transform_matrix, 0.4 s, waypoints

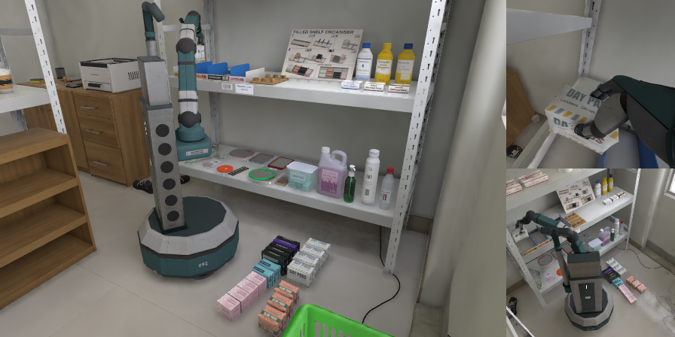R 247 540 1103, -28 41 -87, 83 56 0, 49, tips 15 14 124, 21 78 125, 4 79 126. Base. Camera -311 -1660 1253, 36 84 -40, 92 -40 -1
matrix: -0.484 0.829 -0.279 0.247 0.721 0.559 0.410 0.540 0.496 -0.002 -0.869 1.103; gripper: 0.049; thumb: 0.015 0.014 0.124; index: 0.021 0.078 0.125; middle: 0.004 0.079 0.126
base: 0.000 0.000 0.000

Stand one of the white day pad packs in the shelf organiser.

matrix: -0.483 0.830 -0.280 0.245 0.721 0.558 0.412 0.540 0.498 -0.003 -0.867 1.103; gripper: 0.034; thumb: 0.015 0.019 0.124; index: 0.021 0.075 0.125; middle: 0.004 0.076 0.125
